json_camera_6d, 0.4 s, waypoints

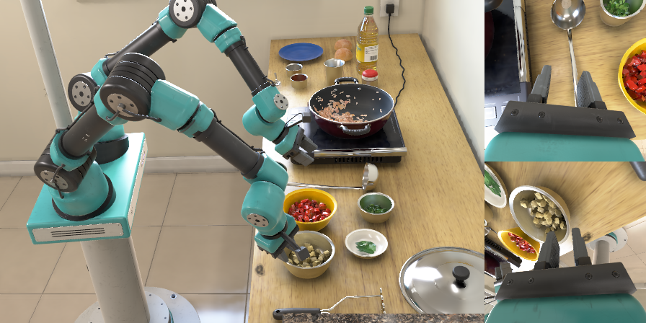R 104 217 1442, 31 63 71, -63 70 -34, 24. L 200 -22 1779, 79 55 27, -29 73 -62, 44. Camera 1098, -8 -83 -55
{"right": {"position": [0.104, 0.217, 1.442], "rotation": [0.713, 0.339, -0.614, -0.628, 0.699, -0.342], "gripper": 0.024}, "left": {"position": [0.200, -0.022, 1.779], "rotation": [0.539, -0.415, -0.733, -0.287, 0.728, -0.623], "gripper": 0.044}}

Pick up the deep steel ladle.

{"right": {"position": [0.105, 0.217, 1.442], "rotation": [0.711, 0.339, -0.616, -0.628, 0.700, -0.341], "gripper": 0.024}, "left": {"position": [0.195, 0.013, 1.789], "rotation": [0.638, -0.582, -0.505, -0.073, 0.607, -0.792], "gripper": 0.044}}
